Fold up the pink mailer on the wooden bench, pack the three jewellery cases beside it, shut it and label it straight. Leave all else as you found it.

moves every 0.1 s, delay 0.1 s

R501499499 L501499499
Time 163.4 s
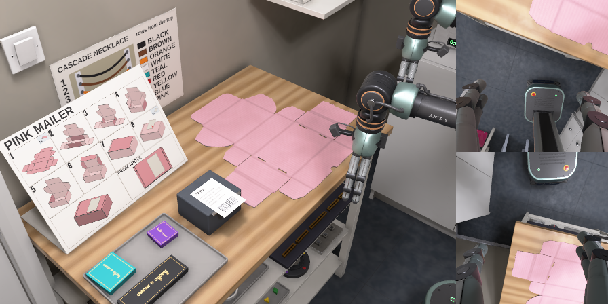C540 R620682532500600500458500409126t500425646i512574647m488574647e691640499 L575697457500600500542500591126t500575645i512426647m488426647e645636418

hold
hold
R501499500 L501499500
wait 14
R501498500t500501500i500499500m500499500 Lt500499500i500501500m500501500
R503492505t500509500i500491500m500491500 Lt500491500i500509500m500509500
R505485512501501500500t500512500i500488500m500488500 Lt500488500i500512500m500512500
R508482521t500511500i500489500m500489500 Lt500489500i500511500m500511500
R509483526500501500500t500508499i500490499m500490499 Lt500491500i500511500m500511500
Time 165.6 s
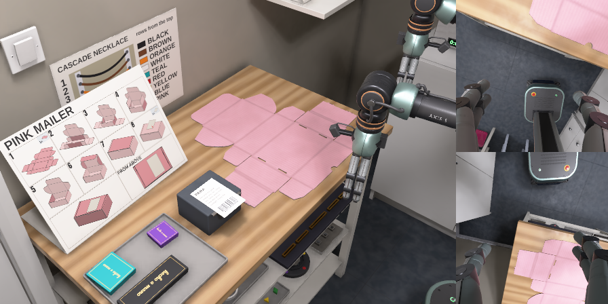C540 R621679534500600501457501410116t500433646i512566647m488566647e691639501 L575697456500600500542500591116t500568646i512434647m488434647e645636418

R502489521494501503500t500507500i500489500m500489500 Lt500493500i500511500m500511500
R495496511488500506500t500506500i500489500m500489500 Lt500494500i500511500m500511500
R491499497486499507500t500506500i500488500m500488500 Lt500494500i500511500m500511500
R490498488489499506500t500507500i500489497m500489497 Lt500494500i500511497m500511497
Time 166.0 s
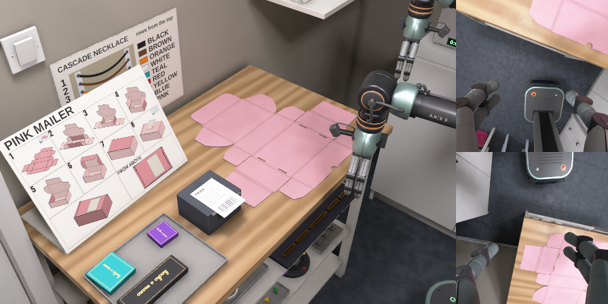C540 R622675543496600492457491410094t500442646i512553647m488553647e694639515 L575697457500600500542500591093t500558646i512447647m488447647e645636418

R494498489494499503500t500508499i500489492m500489492 Lt500493500i500511493m500511493
Rt500508500i500488486m500488486 Lt500492499i500512487m500512487
R501499498t500509498i500488487m500488487 Lt500491497i500512486m500512486
Rt500509494i500490491m500490491 Lt500491494i500510490m500510490
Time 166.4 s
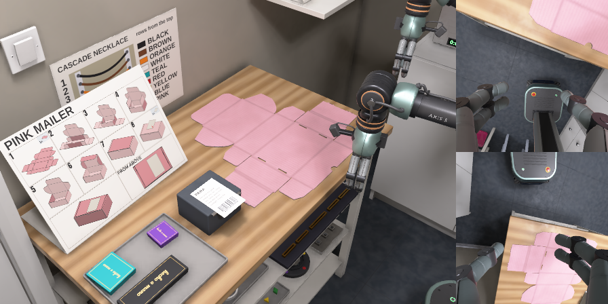C540 R619674539491598481459479411067t500452645i512535637m488535637e694638517 L575697456500600500542500591067t500548646i512464638m488464638e645636418

Rt500509490i500496496m500496496 Lt500491491i500504495m500504495
Rt500510487i500497499m500497499 Lt500489488i500503499m500503499
Rt500511489 L501499499t500489489
R502499498t500507498i500497499m500497499 L501498498t500492497i500502500m500502500
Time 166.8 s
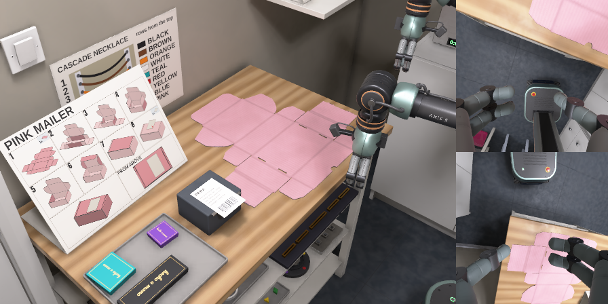C540 R619674539491598481459479411049t500463636i512529631m488529631e694638517 L575697457500600500542500591050t500537637i512471630m488471630e645636418

Rt500505504i500493498m500493498 Lt500496503i500507498m500507498
R501499499t500496503i500501500m500501500 Lt500504502i500501500m500501500
Rt500500496 Lt500501496i500499500m500499500
Ri500504501m500504501 Lt500499495i500497501m500497501
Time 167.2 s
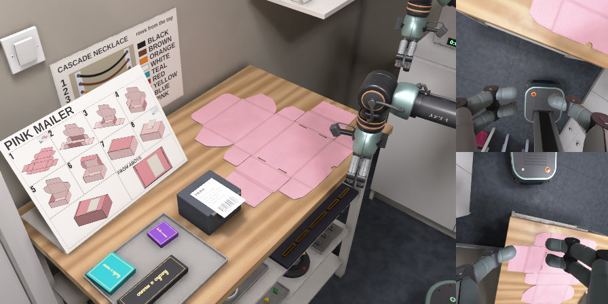C540 R619674539491598481459479411038t500470635i512524630m488524630e694638517 L575697456500600500542500591038t500531634i512475630m488475630e645636418

Rt500503496
Rt500503499i500496499m500496499 L501499499500501500500t500497499i500503499m500503499
Rt500501500i500500501m500500501 L501498499500503500500t500499500i500499500m500499500
Ri500501500m500501500 L501498499501505500500i500499500m500499500
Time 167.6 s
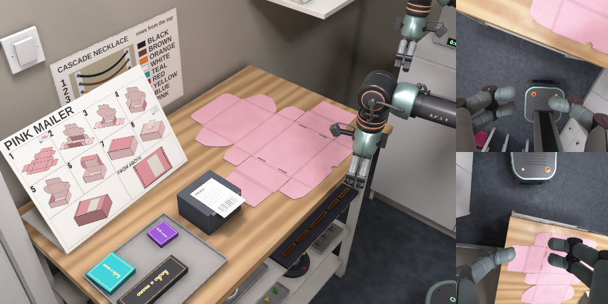C540 R619674539491598481459479411040t500471629i512528630m488528630e694638517 L575697456500600500543500590040t500530629i512473630m488473630e645636418

Ri500502500m500502500 L500498498501507500500
Ri500501500m500501500 L500497497501509500500
L500496497501511500500
L500497497501513500500
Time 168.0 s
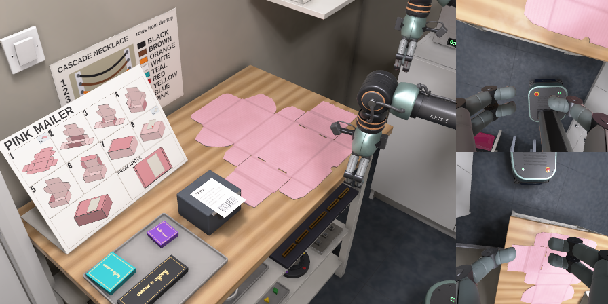C540 R619674539491598481459479411040t500471630i512528631m488528631e694638517 L575696456500600501552499585040t500529630i512472630m488472630e645636417

L500496497501515500500
L499495496501516499500
L499495495501518499500
L499495495502520500500
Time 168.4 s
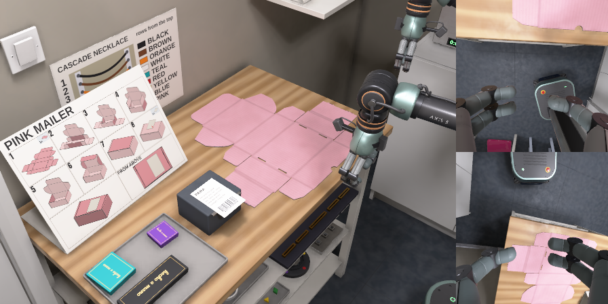C540 R619674539491598481459479411040t500471630i512528631m488528631e694638517 L574694455502600502571497570040t500529630i512472630m488472630e644636416

L500495496502522500500
L500494495502523500500
L499493495502524501500
L499493495502525501500
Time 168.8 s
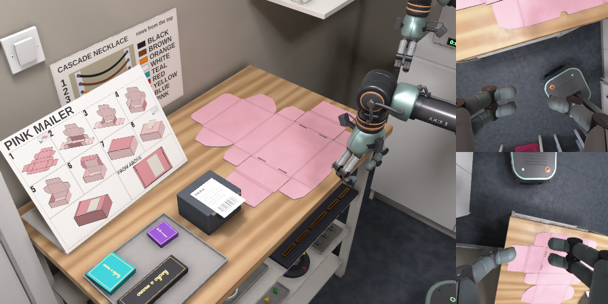C540 R619674539491598481459479411040t500471630i512528631m488528631e694638517 L574693453503600504589496546040t500529630i512472630m488472630e643637414

L499493495503526501500
L499493495503528501500
L500493494503529501500
L499492494503529501500
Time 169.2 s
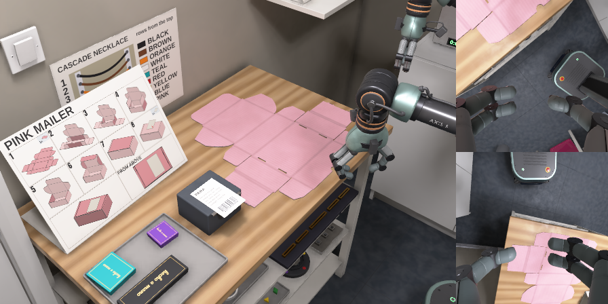C540 R619674539491598481459479411040t500471630i512528631m488528631e694638517 L573690451503600507600496502040t500529630i512472630m488472630e642637411

L500492495503529502500
L500491496503529502500
L500492494503530502500
L500491494504531502500
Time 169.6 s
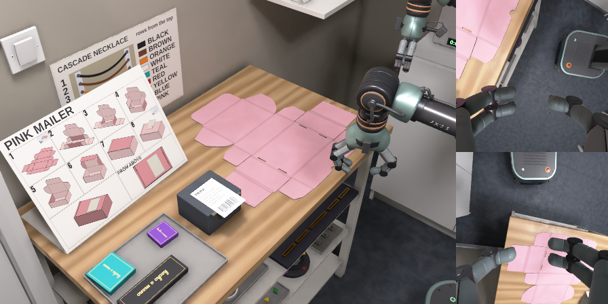C540 R619674539491598481459479411040t500471630i512528631m488528631e694638517 L573687449505599510593499464040t500529630i512472630m488472630e642637409

L500492495504530503500
L500492495503529503500
L501492495503529503500
L501491496503528503500
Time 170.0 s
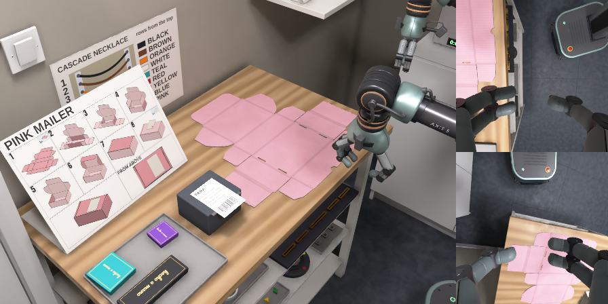C540 R619674539491598481459479411040t500471630i512528631m488528631e694638517 L573684447506599513567506426040t500529630i512472630m488472630e641638406

L501492496503527503500
L501492495504526503500
L501493495504525503500
L501493496503524503500
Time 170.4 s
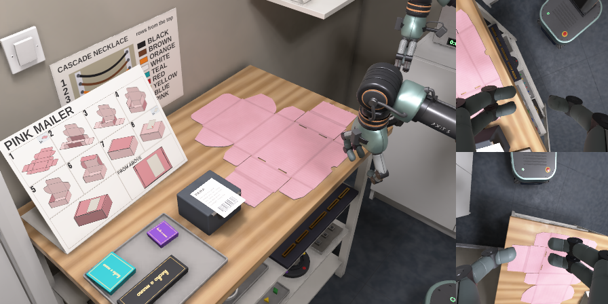C540 R619674539491598481459479411040t500471630i512528631m488528631e694638517 L573680446507599515531512406040t500529630i512472630m488472630e640638403

L502493496503523503500
L502493496503522503500
L502494497502520503500
L501494497502518503500
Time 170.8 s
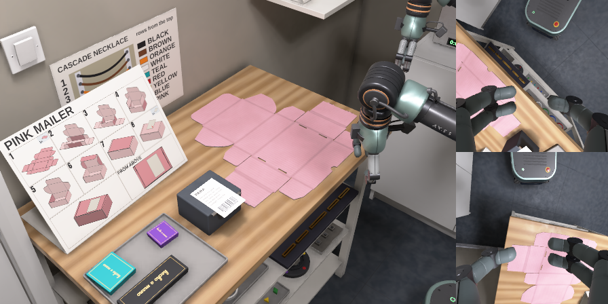C540 R619674539491598481459479411040t500471630i512528631m488528631e694638517 L573678444508598517496518402040t500529630i512472630m488472630e639638401

L501495497502516503500
L502495497502514502500
L502496498502512502500
L501497498501510502500
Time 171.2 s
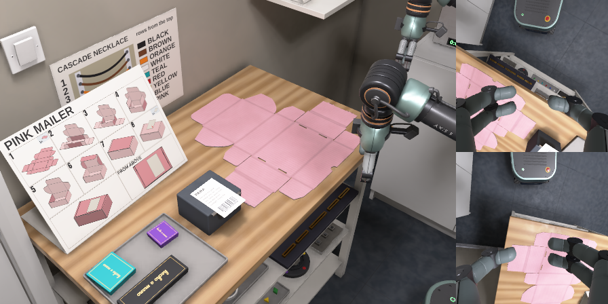C540 R619674539491598481459479411040t500471630i512528631m488528631e694638517 L573676443509598518471520406040t500529630i512472630m488472630e638638400

L501497498501508501500
L501497499501505501500
L501498499500503501500
hold
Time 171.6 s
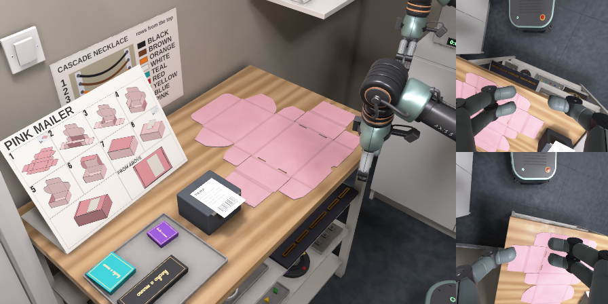C540 R619674539491598481459479411040t500471630i512528631m488528631e694638517 L573675442509598519459521411040t500529630i512472630m488472630e638638399

L501499500
hold
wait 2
R501502499e498503500 L501502499e498503500
R501509499e498510500 L501509499e498510500
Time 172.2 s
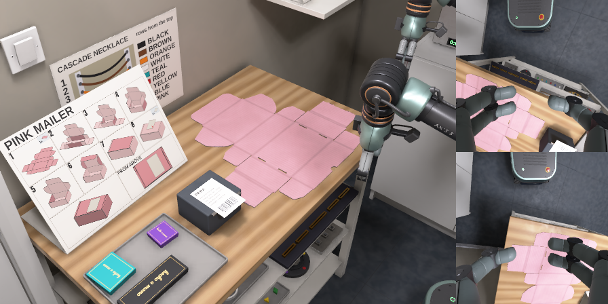C540 R619675539491598481459479411040t500471630i512528631m488528631e694639517 L573675443509598518458520411040t500529630i512472630m488472630e638638399

R501518500e499517500 L501518499e498517500
R501523500e499520500 L501523500e499520500
R501524500e500520500 L501524500e500520500
R501522499e499520500 L501522500e499519500
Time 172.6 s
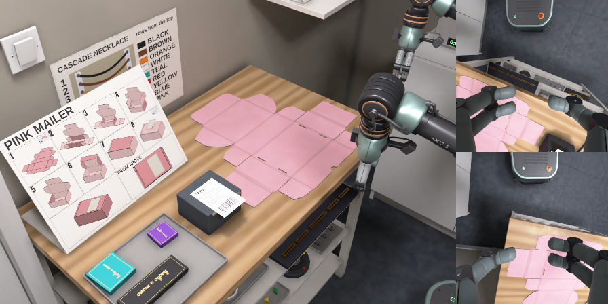C540 R619685539491598481459479411040t500471630i512528631m488528631e694647517 L573685443509598518458520411040t500529630i512472630m488472630e638647399

R501518499e498520500 L501518499e498520500
R501510499e497517502 L501510499e497517500
hold
R501499500
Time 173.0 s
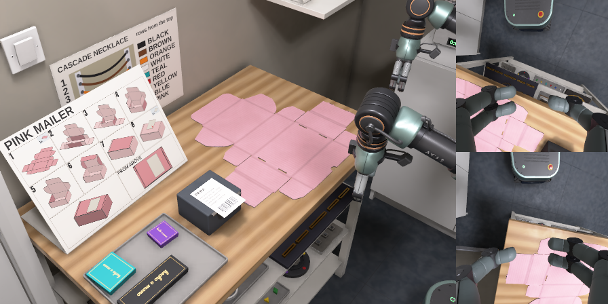C540 R619690539491598481459479411040t500471630i512528631m488528631e694653517 L573690442509598518458520411040t500529630i512472630m488472630e638653399

hold
hold
hold
B502502498
B508507493
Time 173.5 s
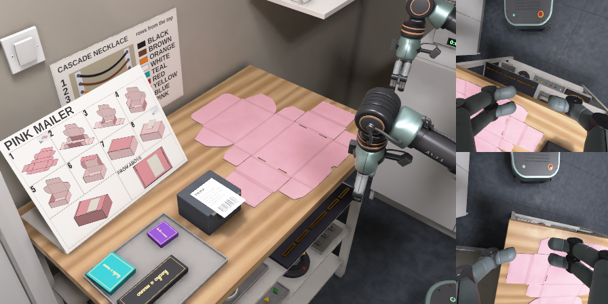C540 R619690539491598481459479411040t500471630i512528631m488528631e694653517 L573690442509598518458520411040t500529630i512472630m488472630e638653399

B518515485
L498501499 B528523476
B536531469
B542535464
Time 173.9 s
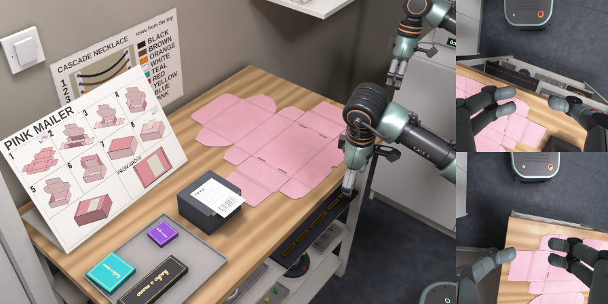C540 R616690541490598482455479413040t500471630i512528631m488528631e688653515 L566689446509598518454520413040t500529630i512472630m488472630e627653400

B547538460
B549539458
B548539458
B545537461
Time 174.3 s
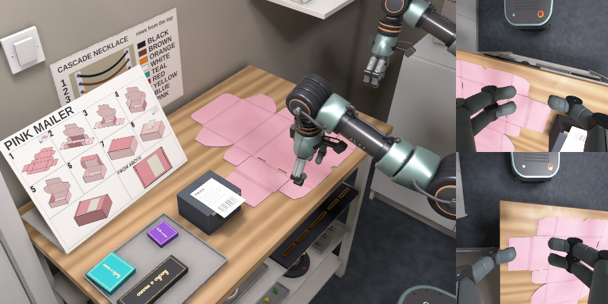C540 R602690545488598483445479419040t500471630i512528631m488528631e673653511 L542690457512598517445520419040t500529630i512472630m488472630e599653404

B538532467
B533527472
B523519479
B513511488
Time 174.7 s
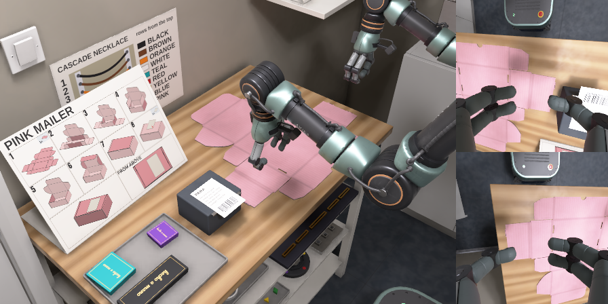C540 R592690550487598484437480425040t500471630i512528631m488528631e659654509 L522691469513598516437521425040t500529630i512472630m488472630e574653410

L504497500500500500500
L505497500
hold
hold
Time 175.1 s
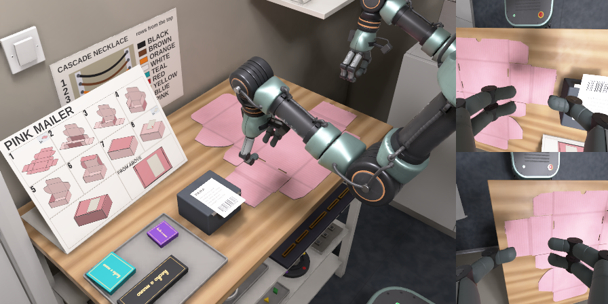C540 R591690551486598485435479427040t500471630i512528631m488528631e657654509 L520690472514598515435521427040t500529630i512472630m488472630e570653412

hold
hold
hold
hold
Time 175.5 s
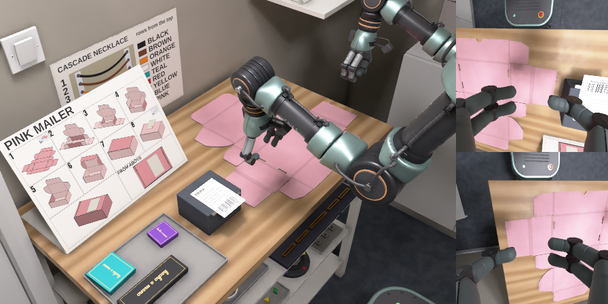C540 R590690551486598485435479427040t500471630i512528631m488528631e656653509 L519690472514598515435521427040t500529630i512472630m488472630e569653412

hold
hold
R500506491501500499500t500506500i500495500m500495500 L507505501t500495500i500505500m500505500
R498515482 L515511504499500501500
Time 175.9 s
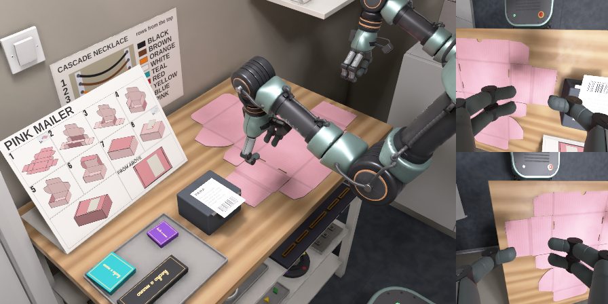C540 R591690551486598485435479427040t500471630i512528631m488528631e657654509 L520690472514598515435521427040t500529630i512472630m488472630e569653412

R498526473502500498500i500495500m500495500 L523518505498500501500t500495500
R499534469503500497500i500495500m500495500 L528524506498500501500i500505500m500505500
R499541473504501497500t500501500 L528530506498500501500t500498500
R499546481504501497500t500502500 L523533505498500502500t500498500
